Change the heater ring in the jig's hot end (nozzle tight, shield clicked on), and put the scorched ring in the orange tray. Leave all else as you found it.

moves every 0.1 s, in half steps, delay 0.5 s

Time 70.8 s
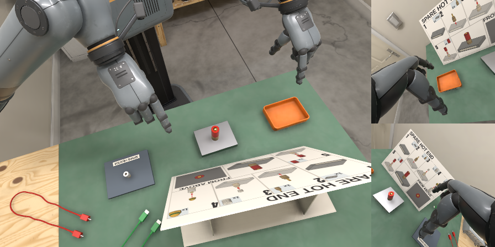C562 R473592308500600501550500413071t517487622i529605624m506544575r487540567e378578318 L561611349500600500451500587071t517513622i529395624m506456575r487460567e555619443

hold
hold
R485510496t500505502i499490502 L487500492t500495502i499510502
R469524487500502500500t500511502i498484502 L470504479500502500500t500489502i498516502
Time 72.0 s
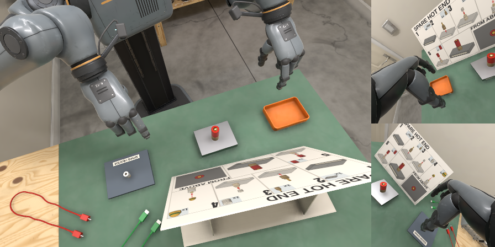C562 R457602303502600498547498412047t517501624i527585625m506544575r487540567e358579328 L546613340501600498455502590047t517499624i527414625m506456575r487460567e553619433

R444538481498504498500t500508500 L425514450498508500500t500493499i499514497m500500499r500500498
R462530488498502500500t500502499i499493498r500500499 L422520448496508499500t500500499i500501500m500501500r500500499
R481516493i500499500 L438534458t500496499m500501500r500501500
Rt500502500i500501500 L461550474498504500500t500499500m500500501r500500501
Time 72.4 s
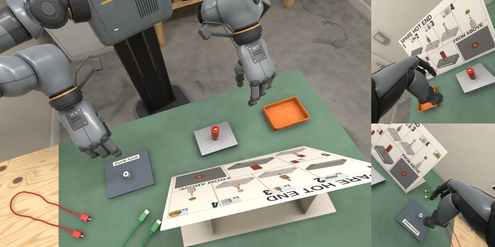C562 R439615296502600496544496410028t517513624i526572625m506544575r487540567e341569345 L528615327502600497460504592031t517487624i526423625m506456575r487460567e550619420

R495502497 L482548487
Rr500500501 L493534497
R500498502 L500520502
L500512502
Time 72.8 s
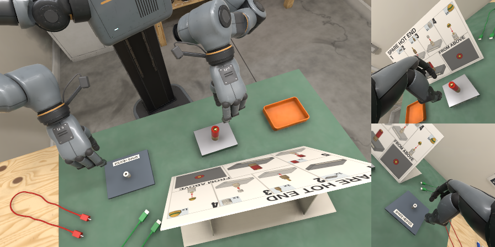C562 R430621293502600495542494410020t517519623i525568624m506544575r487540566e343545355 L513620317502600495465505594025t517484623i526428625m506457575r487460566e544619409

L500506500
L500504500
hold
hold
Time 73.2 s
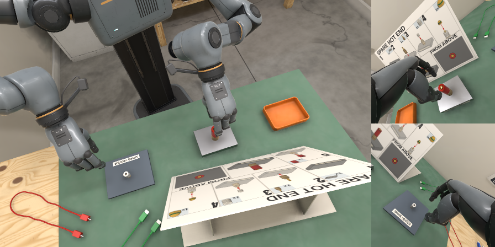C562 R430621293502600495542495409020t517521624i526571625m506544575r487540567e343545355 L510628315502600495466506594025t517483624i526425625m506456575r487460567e542622411

L500512502t500498500i500502500
L500526502t500494500i500506500
L500538500
L500544500i499506500
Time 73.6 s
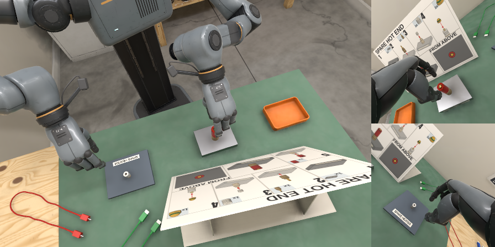C562 R430621293502600495542495409019t517521624i526571625m506544575r487540567e343545355 L510629315502600495466506594025t517483624i526425625m506456575r487460567e542623411

L500540502t499496500i499506500
L502530502i499506500e502504514
Lt500496500i500507500
L500504500t500496500i500502499
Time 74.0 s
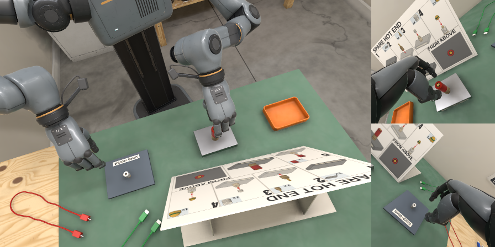C562 R430621293502600495542495409019t517521624i526571625m506544575r487540567e343545355 L510634315502600495466506594019t517478624i526430625m506456575r487460567e542624413

Lt500496500i500501499
L500502502t500496500
L500500502t501497499i500506499m500500499
Lt502488496i499516495m500500497r500500498
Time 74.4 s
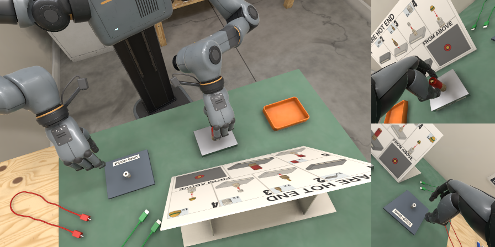C562 R430621293502600495542495409019t517521624i526571625m506544575r487540567e343545355 L510640315502600495466506594012t516475624i525435626m506456575r487460567e542626416

Lt502479493i498525490r500500497
Lt503476491i498527488m500500497
L500492502m500500497r500500497
L500484502t504477492m500500497r500500497
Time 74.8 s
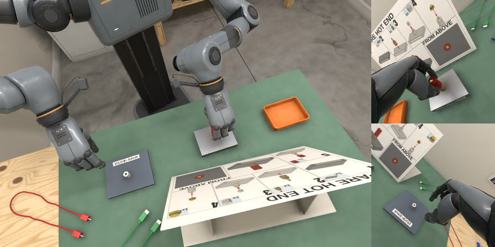C562 R430621293502600495542495409019t517521624i526571625m506544575r487540567e343545355 L510640315502600495466506594009t517471624i525435625m506456575r487460567e542626416

L500468502m500500497
L500454502t505477492m500500497r500500497
L505440503
L515430504t507477492i498525489m500500497r500500497
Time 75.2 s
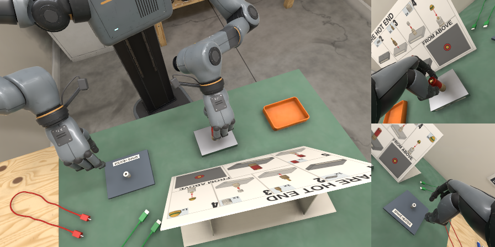C562 R430621293502600495542495409019t517521624i526571625m506544575r487540567e343545355 L510640315502600495466505594006t516470623i525438625m506456571r487460564e542626416

L541458513
L569496525m500500497r500499498
L584522530
L586530530
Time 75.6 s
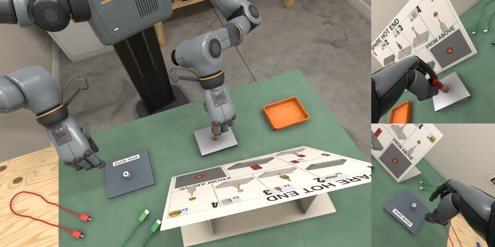C562 R430621293502600495542495409019t517521624i526571625m506544575r487540567e343545355 L511631315502600495466506594006t514470623i525438625m506456568r487460560e542623413

L582540529m500499499r500499499e524502569
L573546526
L554560519
L535572512
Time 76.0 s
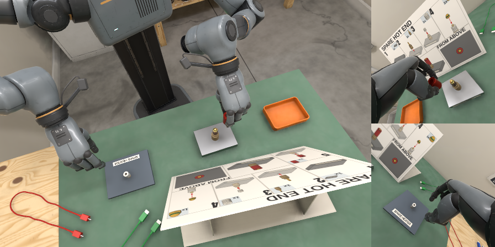C562 R430621293502600495542495409019t517521624i526571625m506544575r487540567e343545355 L523627320502600495466506594006t514470623i525438625m506456565r487459558e547622420

L513570506
L502556502
L500536500
L500520500t508476492r500499500
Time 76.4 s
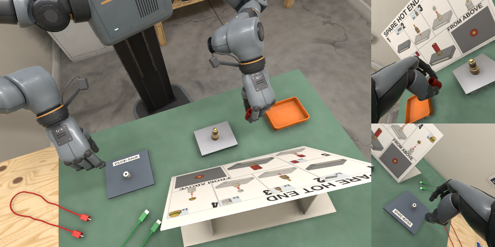C562 R430621293502600495542495409019t517521624i526571625m506544575r487540567e343545355 L539638325502600495466506594007t515470623i525438625m506455564r487458557e550624434

L500514500
L498512500
hold
L500502502
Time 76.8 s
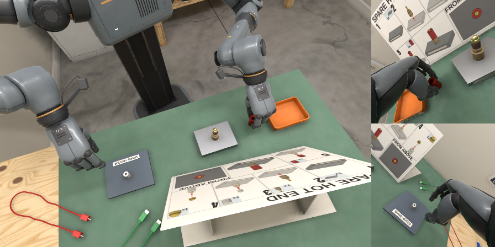C562 R430621293502600495542495409019t517521624i526571625m506544575r487540567e343545355 L541650326502600495466506594007t515470623i525438625m506455564r487458557e548627438

hold
L500502500
Lt504481494i498519492
L500502500500498500500t501494498i499507498
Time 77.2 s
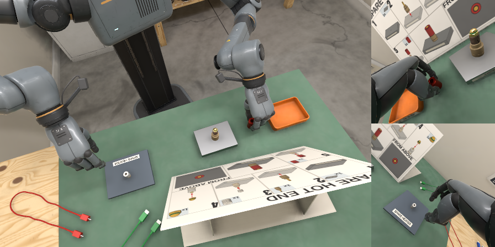C562 R430621293502600495542495409019t517521624i526571625m506544575r487540567e343545355 L541652326502600495466506594007t516470623i525438625m506455564r486457557e548628438

L500502500500496500500t500501500i500499500
L500500500500494500500t500501500i500499500
Lt500502500i500498500
L500500500500496500500t501502500i500498500
L500496500500496500500t501505500i501495500m500500502r500501501
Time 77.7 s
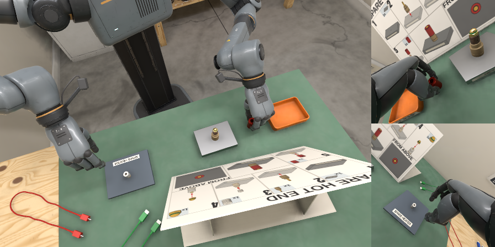C562 R430621293502600495542495409019t517521624i526571625m506544575r487540567e343545355 L541652326502600495466506594007t516471623i525438625m506455564r486457557e548628438

L500482500500500500500t501504500m500501505r500501505
L498466500500508500500t500502500m500500506r500503507
L493450497500526500500m500500506r500502507
L485438494500544500500m500500506r500501505
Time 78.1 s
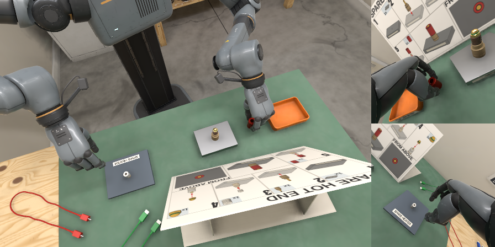C562 R430621293502600495542495409019t517521624i526571625m506544575r487540567e343545355 L541652326502600495463506593011t516473623i525436625m506455564r486457557e547628438

L474432490500566500500r500500503
L465432486500582502500m500501503
L458444481500590502500r500500501
L452462480500594502500m500500501
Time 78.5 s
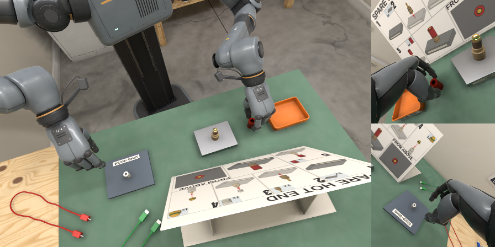C562 R430621293502600495542495409019t517521624i526571625m506544575r487540567e343545355 L540648326502600495466505594017t516477623i526431625m506456569r487459562e549626437

L446482479500594502500
L441496477498592502500
L439502476500592502500
L439502476500588502500
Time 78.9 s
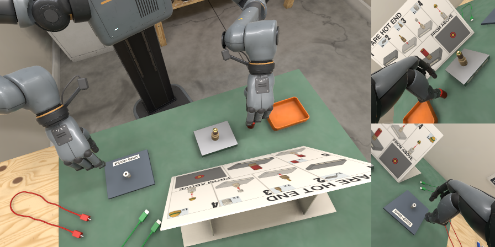C562 R430621293502600495542495409019t517521624i526571625m506544575r487540567e343545355 L533632323499600495526505596016t516477623i526431625m506456574r487460566e555616432

L446502479500578502500
L457504485500564500500
L470502491500544500500
L483500495500526500500
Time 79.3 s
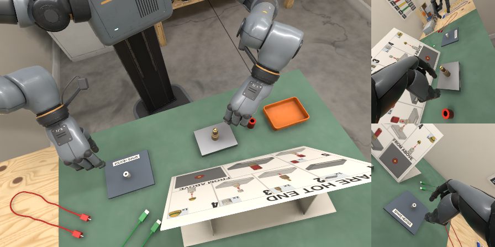C562 R430621293502600495542495409019t517521624i526571625m506544575r487540567e343545355 L522630319496600496577505564017t516477623i526431625m506456575r487460566e553610415

L491500497500514500500
L496500499500508500500
L498500498
hold
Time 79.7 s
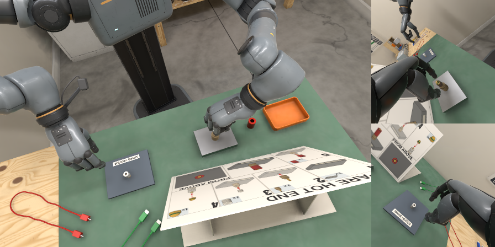C562 R430621293502600495542495409019t517521624i526571625m506544575r487540567e343545355 L511631315495600499599505515017t516477623i526431625m506456575r487460566e546605400

L500500500500500500500
hold
hold
L500512500t500496500i499505500
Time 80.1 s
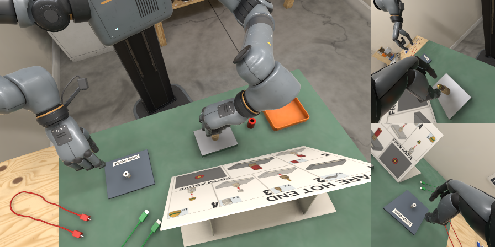C562 R430621293502600495542495409019t517521624i526571625m506544575r487540567e343545355 L509631314495600500600505504017t516477623i526431625m506456575r487460566e544604397

L502524500
L502528502i499505500
L502524502t500497501i499505500
L502514502500498500500t500497501i499505500
Lt500497500i499506500
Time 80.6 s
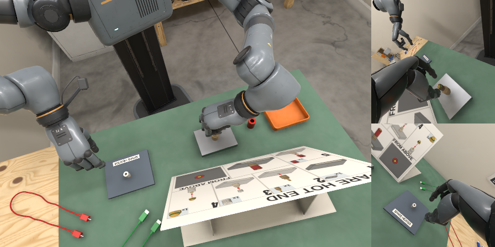C562 R430621293502600495542495409019t517521624i526571625m506544575r487540567e343545355 L509632314495600500600505504016t516476623i525432625m506456575r487460566e544604397

Lt500494500i499505500
L500500500500498500500t500494500i500501500
Li500500499
L502500500500498500500t501497499i500506498
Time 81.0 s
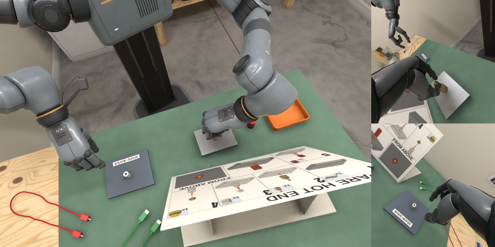C562 R430621293502600495542495409019t517521624i526571625m506544575r487540567e343545355 L510637314494600500600506505007t516471624i525439625m506456575r487460566e544606398

L500500500498498500500t501492497i499513496m500500498r500500498
L500500500498498500500t502490496i499516495m500500497r500500497
L500500500500498500500
L502502498502496500500t502488496i499514494m500500497r500500497
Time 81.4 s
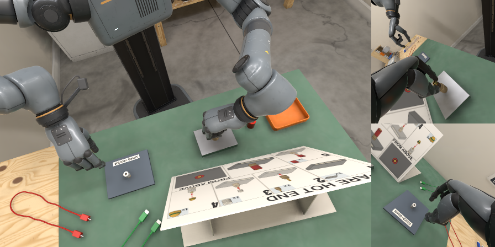C562 R430621293502600495542495409019t517521624i526571625m506544575r487540567e343545355 L510637314495600500600505506003t516467624i525440626m506456575r487460566e544607398

L502502498500494500500t502487496i499515494m500500497r500500497
L502502500500492500500t502486495i499516493m500500497
L502502500500486500500m500500497r500500497
L502502500500480500500m500500497
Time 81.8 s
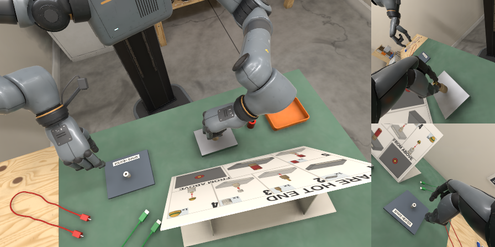C562 R430621293502600495542495409019t517521624i526571625m506544575r487540567e343545355 L510637314494600499600506507000t516466623i524443625m506456572r487460564e544607399

L502502500500474500500
L502502500500470500500m500500497r500499498
L502502498500468500500
L504502497500468500500
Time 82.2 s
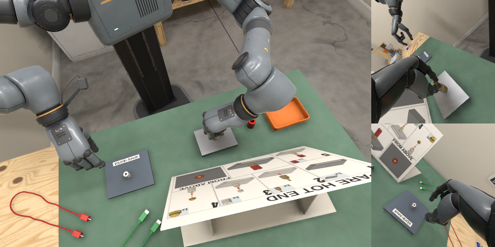C562 R430621293502600495542495409019t517521624i526571625m506544575r487540567e343545355 L510637314494600499599506514000t516466623i524443625m506456569r487460561e545608400

L504502499500470500500t505486496i499515494m500499498r500499498
L504502499500468500500
L504502499500468500500
L502504500500470500500
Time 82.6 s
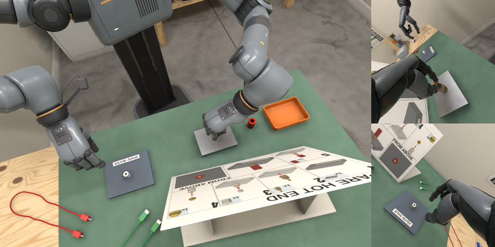C562 R430621293502600495542495409019t517521624i526571625m506544575r487540567e343545355 L510637314495600498594506535000t514465623i524444624m506456565r487459558e547611406

L502504500500480498500
hold
hold
L504502499500478500500t506487496r500499500
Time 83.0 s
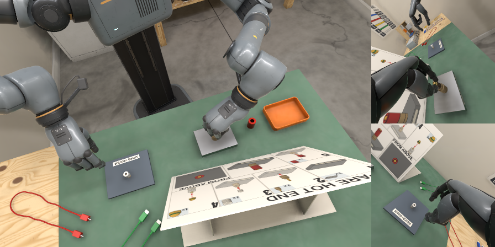C562 R430621293502600495542495409019t517521624i526571625m506544575r487540567e343545355 L510637314495600497583506555000t514465623i524444625m506455564r487458556e549613411

L504502499500452500500
L504504501500428500500
L503504504500414500500
L503506504500408498500
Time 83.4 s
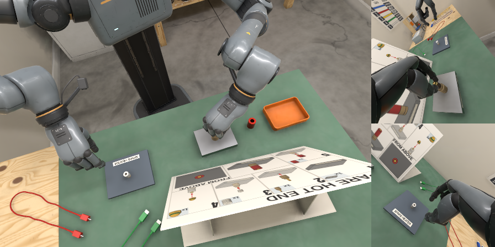C562 R430621293502600495542495409019t517521624i526571625m506544575r487540567e343545355 L510637314496600497577505564000t514465623i524444625m506455564r487458556e549614413

L502506502502406498500
L501506504502404500500
L501506504500404498500
L501506504500406498500
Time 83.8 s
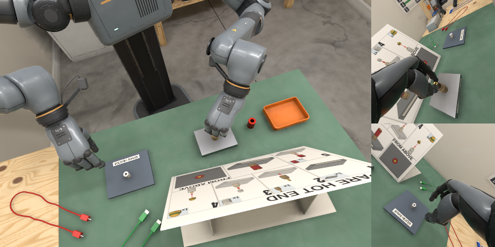C562 R430621293502600495542495409019t517521624i526571625m506544575r487540567e343545355 L510636315497600495540506592000t515465623i524443625m506455564r486457556e550618419

L501506504502408498500
L499506504502416498500
L499506504502432498500
L499506504504460497500
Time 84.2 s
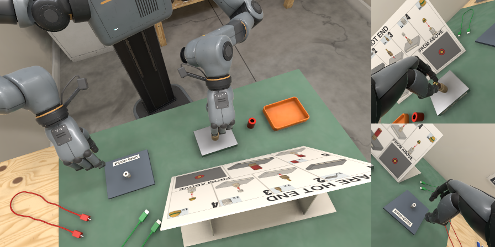C562 R430621293502600495542495409019t517521624i526571625m506544575r487540567e343545355 L510636315501600494471506596000t515465623i524443625m506455564r486457556e542625416

hold
L501506504502498500500t505488496i499515494
hold
Lt504491498i499511496
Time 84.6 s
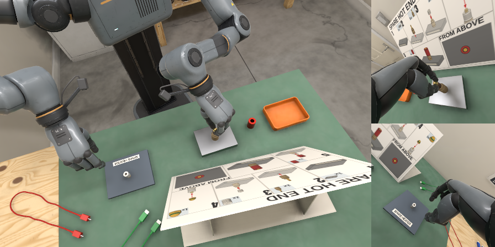C562 R430621293502600495542495409019t517521624i526571625m506544575r487540567e343545355 L510636315504600495422506562000t516465623i524443625m506455564r486457556e531628405

L501504504502502500500t501497500i500504499
L501504504502504500500t500501500i500499500
L500504502502506500500t500501500
L500504502502512500500t500502500i500499500
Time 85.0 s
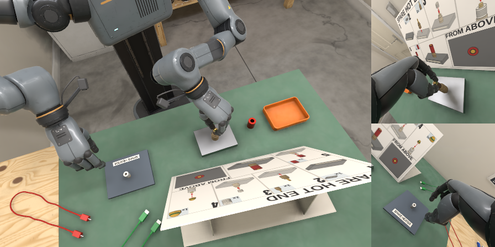C562 R430621293502600495542495409019t517521624i526571625m506544575r487540567e343545355 L510636315505600496418506557000t516465623i524443625m506455564r486457556e529628403

L502504502502526500500t500503500i500498500
L502502502502542502500t500506500i501493500m500500502r500501502
L502502502500568502500t501508500i501492499m500501505r500501505e550492546
L502500500500590502500t501505500i501493499m500502507r500501505
